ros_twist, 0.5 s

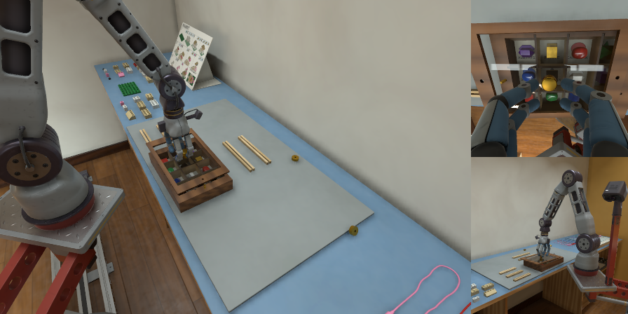R 566 -254 861, 4 4 -100, -71 -70 -6, 34, tips 19 -24 147, 18 26 146, -18 25 147, -18 -25 147. Base. Camera -75 -573 1402, 76 15 -63, 19 -98 0

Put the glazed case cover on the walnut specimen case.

twist: {linear: {x: 0.000, y: 0.000, z: -0.010}, angular: {x: 0.00, y: 0.00, z: 0.00}}
gripper: {position: 0.020}
thumb: {thumb_x: 0.000, thumb_y: 0.007, thumb_z: 0.000}
index: {index_x: 0.000, index_y: -0.014, index_z: 0.000}
middle: {middle_x: 0.000, middle_y: -0.015, middle_z: 0.000}
ring: {ring_x: 0.000, ring_y: 0.015, ring_z: 0.000}
cmd_vel: {linear: {x: 0.000, y: 0.000}, angular: {z: 0.000}}
